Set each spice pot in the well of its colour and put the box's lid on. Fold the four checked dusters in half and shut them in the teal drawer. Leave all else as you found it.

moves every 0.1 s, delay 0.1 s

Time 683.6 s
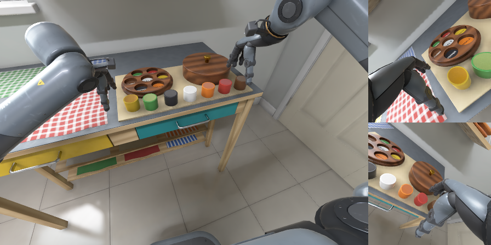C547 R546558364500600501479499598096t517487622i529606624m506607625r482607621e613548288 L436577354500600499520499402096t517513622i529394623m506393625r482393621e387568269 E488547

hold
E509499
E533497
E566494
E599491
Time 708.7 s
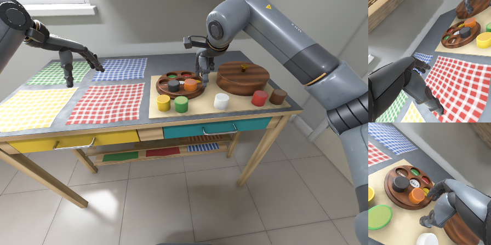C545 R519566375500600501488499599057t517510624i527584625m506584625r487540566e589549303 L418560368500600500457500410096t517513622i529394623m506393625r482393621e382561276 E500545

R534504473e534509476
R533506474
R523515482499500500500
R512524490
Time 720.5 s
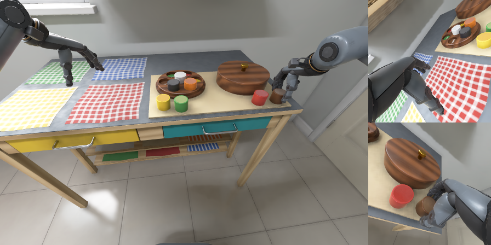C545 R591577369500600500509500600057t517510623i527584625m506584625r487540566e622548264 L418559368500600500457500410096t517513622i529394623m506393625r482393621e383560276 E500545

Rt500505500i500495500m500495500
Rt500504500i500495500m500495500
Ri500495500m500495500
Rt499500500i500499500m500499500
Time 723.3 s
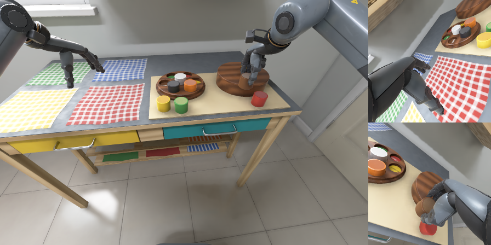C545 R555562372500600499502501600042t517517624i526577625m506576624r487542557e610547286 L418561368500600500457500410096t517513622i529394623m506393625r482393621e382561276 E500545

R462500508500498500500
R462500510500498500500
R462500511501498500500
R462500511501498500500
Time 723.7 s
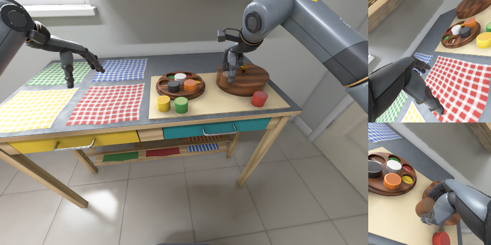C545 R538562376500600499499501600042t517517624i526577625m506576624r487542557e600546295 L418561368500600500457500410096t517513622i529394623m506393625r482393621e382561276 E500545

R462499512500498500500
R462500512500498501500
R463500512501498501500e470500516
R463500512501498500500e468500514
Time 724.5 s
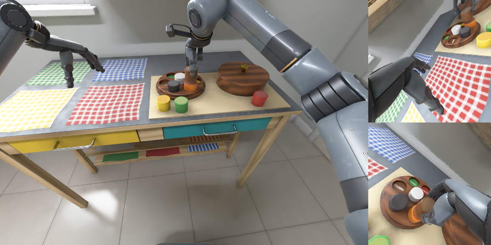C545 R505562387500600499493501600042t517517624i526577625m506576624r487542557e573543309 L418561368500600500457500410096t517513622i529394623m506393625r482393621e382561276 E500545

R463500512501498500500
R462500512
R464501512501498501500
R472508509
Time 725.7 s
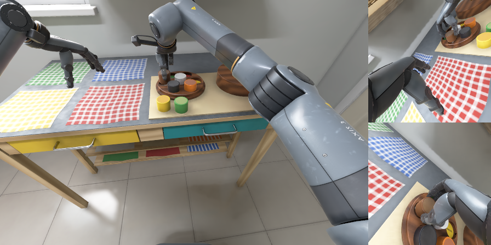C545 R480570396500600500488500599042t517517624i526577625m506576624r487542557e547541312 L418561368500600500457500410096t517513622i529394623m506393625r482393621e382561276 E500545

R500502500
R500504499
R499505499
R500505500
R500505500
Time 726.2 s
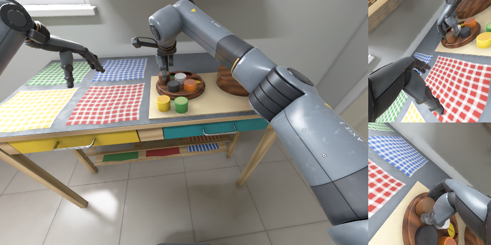C545 R480572396500600500488500599042t517517624i526577625m506576624r487542557e548542312 L418561368500600500457500410096t517513622i529394623m506393625r482393621e382561276 E500545

R500505500
R500505499
R500505499
R500505500
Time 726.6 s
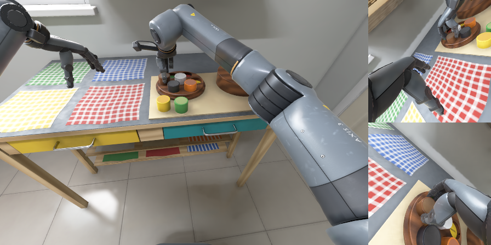C545 R480574396500600500488500599042t517517624i526577625m506576624r487542557e548543312 L418561368500600500457500410096t517513622i529394623m506393625r482393621e382561276 E500545

R500505500
hold
R500500500
hold
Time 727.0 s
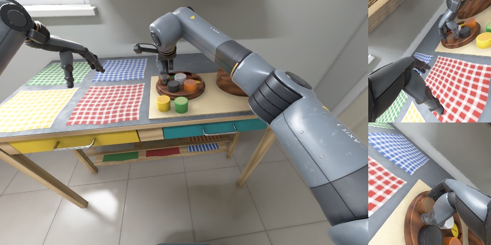C545 R480576396500600500488500599042t517518623i526577625m506576624r487542557e548544312 L418560368500600500457500410096t517513622i529394623m506393625r482393621e382561276 E500545

R500500500
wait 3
Rt500513498i500493499m500494499r500501499
Rt500505500i500498500m500498500r500501500
Rt500499500i500501500m500501500r500499500
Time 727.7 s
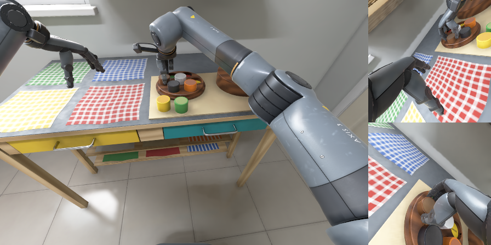C545 R480575396500600500488500599042t517517623i526577625m506576625r486543556e548544312 L418561368500600500457500410096t517513622i529394623m506393625r482393621e382561276 E500545

Rt500499500i500501500r500499501
Rt500498500i500502500m500502500
Rt500498500i500502500m500502500
Rt500496500i500504500m500504500
Ri500503500r500500501
Rt500498500r500499504
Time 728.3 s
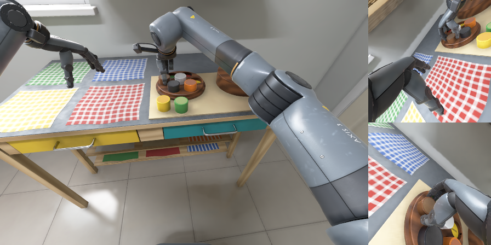C545 R480576396500600500488500599051t517513624i527581625m506580625r487542557e548544312 L418561368500600500457500410096t517513622i529394623m506393625r482393621e382561276 E500545

Rr500499505
Rr500499506
Rr500499505
Rr500500504
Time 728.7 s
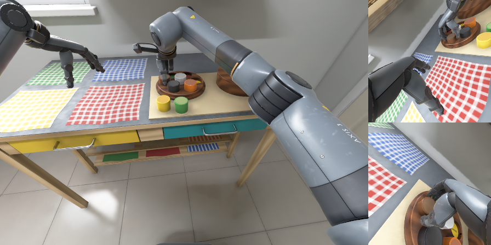C545 R480576396500600500488500599053t517512624i527582625m506582625r487540563e548544312 L418561368500600500457500410096t517513622i529394623m506393625r482393621e382561276 E500545

hold
hold
R500490500t500498500i500502500m500503500
R500480498
R500476489m500502500
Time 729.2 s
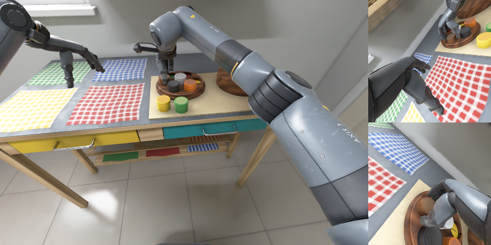C545 R480574396500600500488500599054t516511624i527582625m506582625r487541566e548543312 L418561368500600500457500410096t517513622i529394623m506393625r482393621e382561276 E500545

R501480478
R503489468
R503498460
R503503457
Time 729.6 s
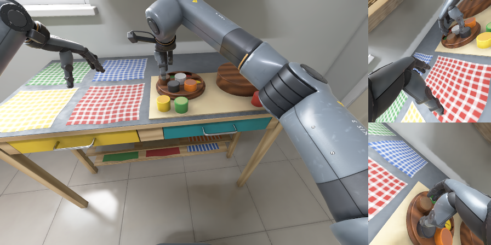C545 R480566387500600501488499599057t516510624i527584625m506584625r487541566e554540312 L418561368500600500457500410096t517513622i529394623m506393625r482393621e382561276 E500545

R502503457e521508499
R502503457
R502506459
R502515470499500499500
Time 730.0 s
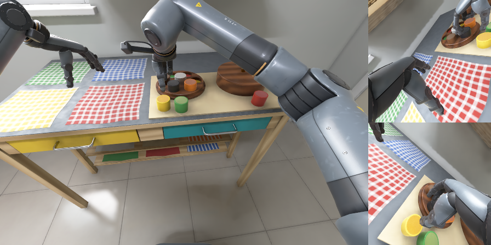C545 R481567369499600501488499599057t516510624i527584625m506584625r487541566e565543311 L418560368500600500457500410096t517513622i529394623m506393625r482393621e383561276 E500545

R501525483
R500526494
R500519499
R501510499
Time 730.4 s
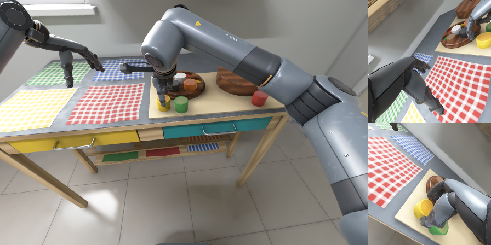C545 R481575360500600501488500599057t516510624i527584625m506584625r487541566e569546311 L418560368500600500457500410096t517513622i529394623m506393625r482393621e383561276 E500545

hold
R500500500
hold
Rt500503500i500498500m500497500
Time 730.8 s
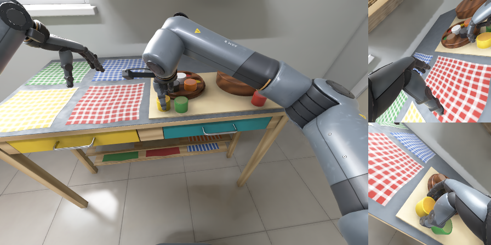C545 R482578360500600500488500599057t516510624i527584625m506584625r487541566e569548311 L418560368500600500457500410096t517513622i529394623m506393625r482393621e382561276 E500545

Rt500505500i500495500m500495500
Rt500505500m500495500
Rt500505500i500495500m500495500
Rt500504500i500495500m500495500
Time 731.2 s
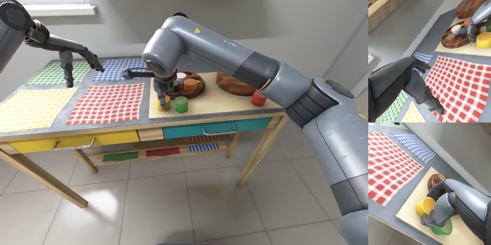C545 R482578360500600500488500599050t516514624i527580625m506580625r487541566e569548311 L418560368500600500457500410096t517513622i529394623m506393625r482393621e382561276 E500545

Rt500504500i500495500m500495500
Rt501500500i500499500m500499500
Rt501507499i500498499m500498499r500500499
Rt501513498i500495499m500495498r500500497
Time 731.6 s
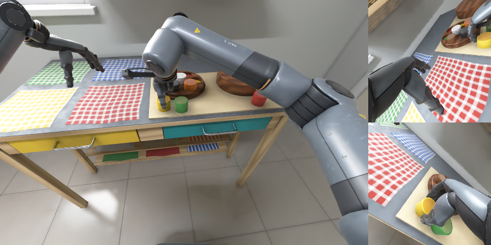C545 R482578360500600500488500599045t516515624i526577625m506576625r487541566e569548311 L418560368500600500457500410096t517513622i529394623m506393625r482393621e383561276 E500545

Rt501516497i499493499m500493498
Rr500500497
Rt501516498i499491499m500492498r500500497
hold
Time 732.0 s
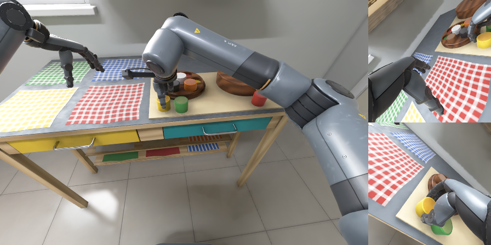C545 R482578360500600500488500599042t517517623i526577625m506576624r487541563e569548311 L418560368500600500457500410096t517513622i529394623m506393625r482393621e383561276 E500545

Rr500500497
hold
R500498500r500501497
R500491500
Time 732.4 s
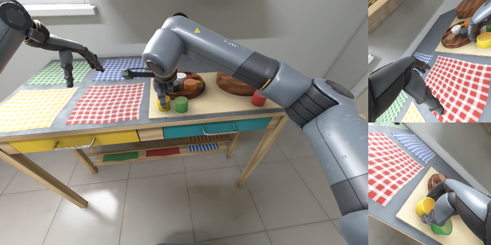C545 R482578360500600500488500599042t517517624i526576625m506576624r487541560e569548311 L418560368500600500457500410096t517513622i529394623m506393625r482393621e383561276 E500545

R500482500
R501473500r500501498
R502468502e497488500
R507472509e498490500
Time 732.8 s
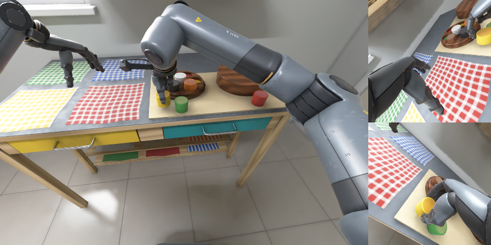C545 R482571360500600500488500599042t517517624i526576625m506576624r487542558e568544311 L418560368500600500457500410096t517513622i529394623m506393625r482393621e383561276 E500545

R514480518e503493499
R520490526
R523496529
R524500529
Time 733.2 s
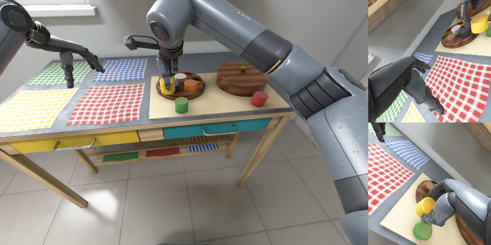C545 R487563367500600500488500599042t517517624i526576625m506576624r486542556e569542310 L418561368500600500457500410096t517513622i529394623m506393625r482393621e382561276 E500545

R525500530
R524500529
R524500529
R524500529
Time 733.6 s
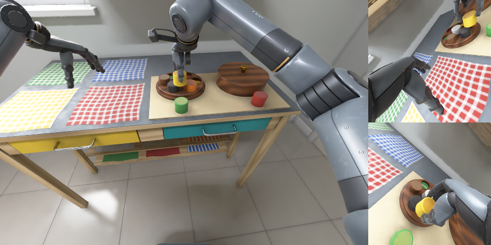C545 R498563380500600500488500599042t517517624i526576625m506576624r486542556e572542310 L418561368500600500457500410096t517513622i529394623m506393625r482393621e382561275 E500545

R524500530
R524499530
R523501528
R517509521
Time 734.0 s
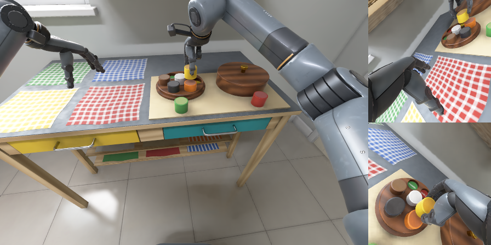C545 R508563393500600500488500599042t517517624i526576625m506576624r486542556e572541309 L418561368500600500457500410096t517513622i529394623m506393625r482393621e382561275 E500545

R510516513
R505518506
R502515502
R500509500
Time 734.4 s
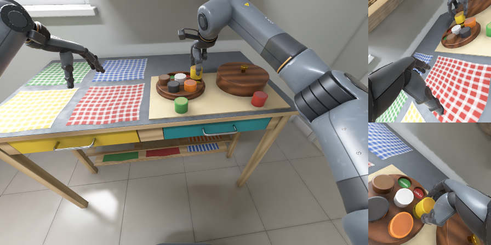C545 R514568400500600500488500599042t517517624i526576625m506576624r486542556e572544310 L418561368500600500457500410096t517513622i529394623m506393625r482393621e382561275 E500545

hold
hold
R500499499
hold
R500502500
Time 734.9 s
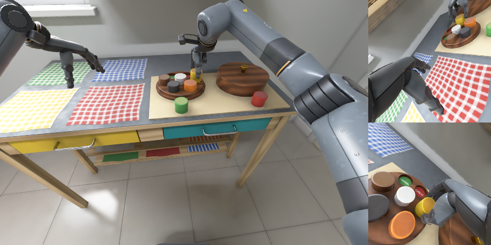C545 R514571400500600500488500599042t517517624i526576625m506576624r486542556e573545310 L418561368500600500457500410096t517513622i529394623m506393625r482393621e382561276 E500545

R500504500e499506501
R500505499
R500505499
R500505500
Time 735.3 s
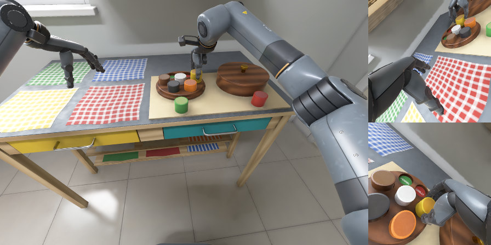C545 R514572400500600500488500599042t517517624i526576625m506576624r486542556e573546310 L418561368500600500457500410096t517513622i529394623m506393625r482393621e382561276 E500545

R500506500
R500505500
R500505500
R500505499
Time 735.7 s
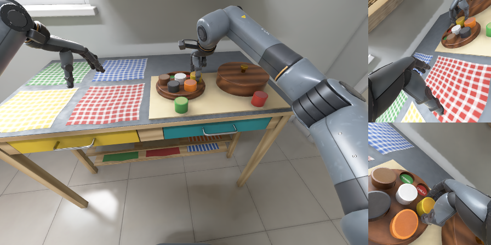C545 R514574400500600500488500599042t517517624i526576625m506576624r486542556e573548310 L418561368500600500457500410096t517513622i529394623m506393625r482393621e382561276 E500545

R500505499
hold
R500499500
hold
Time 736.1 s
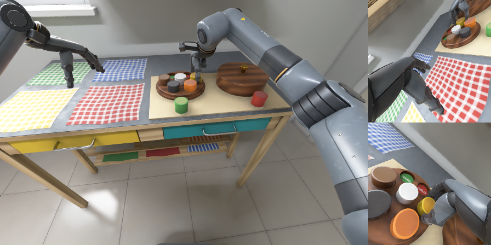C545 R514575400500600500488500599042t516517624i526576625m506576624r486542556e573548310 L418561368500600500457500410096t517513622i529394623m506393625r482393621e382561276 E500545

R500500500
hold
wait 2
Rt500510498i500495499m500495499
Rt500502500i500499500m500499500
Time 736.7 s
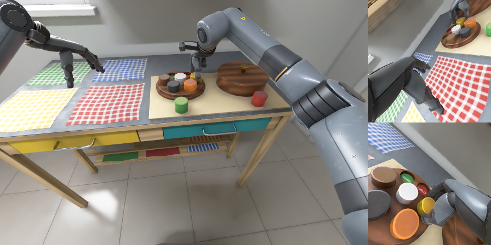C545 R514575400500600500488500599043t516517624i526576625m506576624r486542556e573548310 L418561368500600500457500410096t517513622i529394623m506393625r482393621e382561276 E500545

Rt500499500i500501500m500501500
Rt500499500i500501500m500501500
Rt500498500i500502500m500502500
Rt500498500i500502500m500502500
Rt500496500i500504500m500504500
Ri500503500m500503500r500499502
Rt501498500r500499505
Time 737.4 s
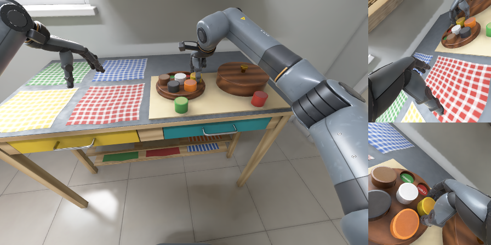C545 R514575400500600500488500599051t516513624i527581625m506581625r486542556e573548310 L418561368500600500457500410096t517513622i529394623m506393625r482393621e382561276 E500545

Rr500499505
Rr500499506
Rr500499505
Rr500499504
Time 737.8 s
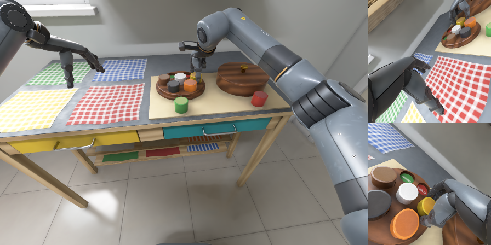C545 R514575400500600500488500599053t517512624i527582625m506582625r487541563e573548310 L418561368500600500457500410096t517513622i529394623m506393625r482393621e382561276 E500545

Rr500500503
hold
R500497500t500499500i500501500m500502500
R500488500
R501479499500501500500i500501500
